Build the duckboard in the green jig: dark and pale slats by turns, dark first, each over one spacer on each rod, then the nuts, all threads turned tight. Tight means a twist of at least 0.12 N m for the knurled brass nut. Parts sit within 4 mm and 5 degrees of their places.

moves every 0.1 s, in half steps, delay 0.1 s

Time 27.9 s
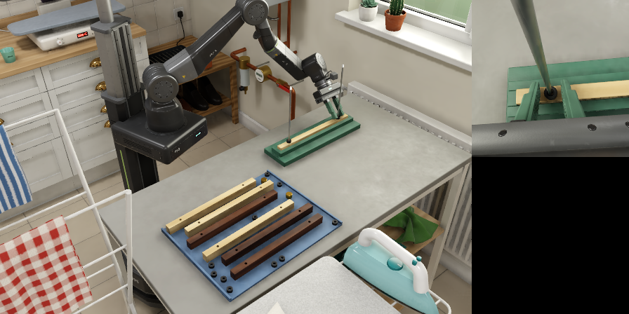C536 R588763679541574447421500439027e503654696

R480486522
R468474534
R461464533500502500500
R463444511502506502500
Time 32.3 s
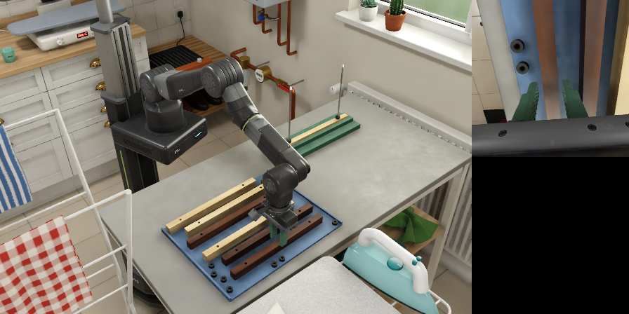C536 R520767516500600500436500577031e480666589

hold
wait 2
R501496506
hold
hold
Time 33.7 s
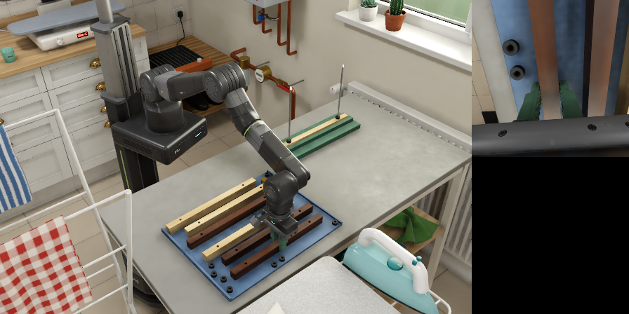C536 R521774517500600500436500577022e481670588

hold
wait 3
R498488502
R499472504
R502442510
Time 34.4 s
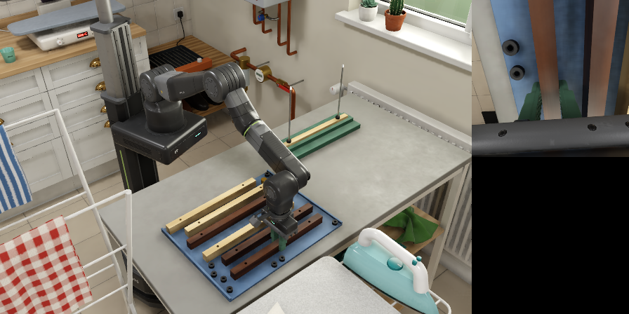C536 R520774517500600500436500577021e481669588

R506422521
R513424549
R520436576
R525442591
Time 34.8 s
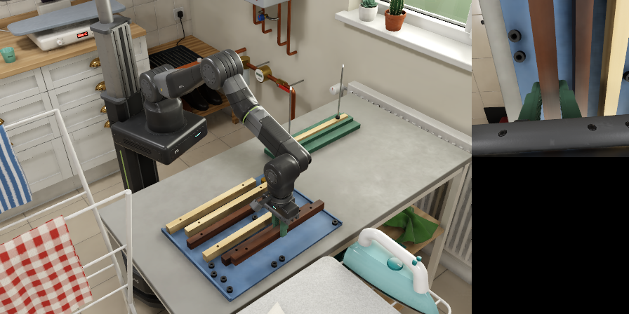C536 R522760522500600500436500577021e480659593

R525444595500502500500
R526446597
R526448597
R528448597
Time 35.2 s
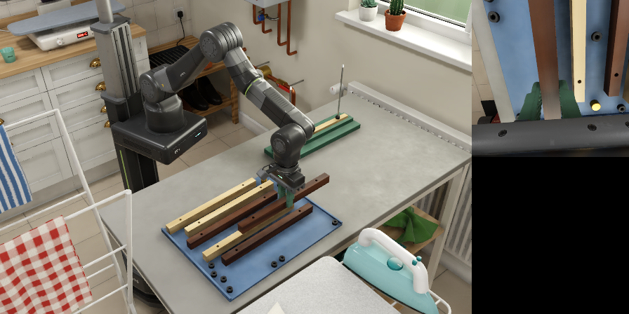C536 R527749542500600499436501577021e479644607

R528446597
R526446597500502502500
R523448595
R526450597
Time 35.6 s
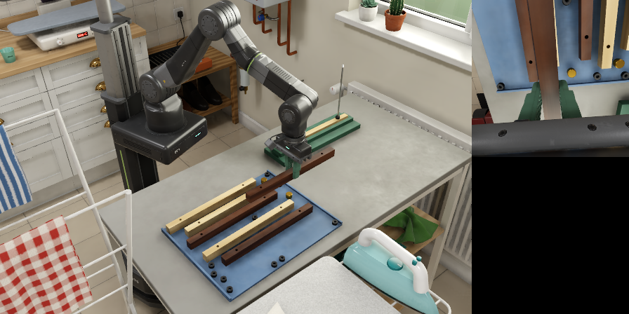C536 R533738562500600499437500578021e478633621

R526450597
R526452597500500500500
R526452597
R526452597500502500500
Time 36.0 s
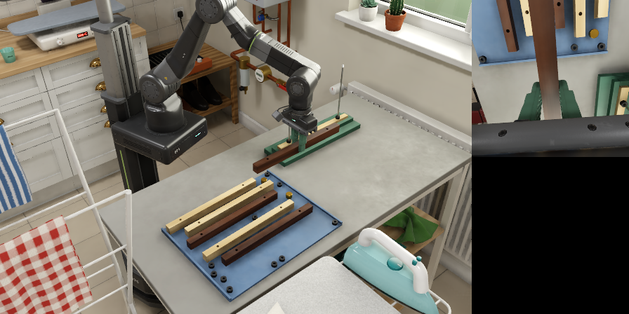C536 R539727583499600499437500578021e475625634

R526454597498502500500
R526456599
R526456599500500498500
R526458599500500498500
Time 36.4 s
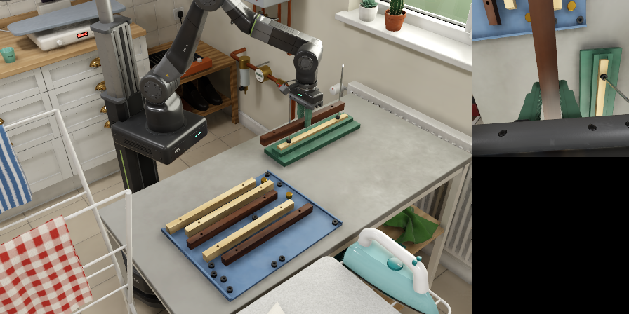C536 R545718604499600497438501579021e472620646

R526460599
R526460599
R528460599500500498500
R526464601498502498500
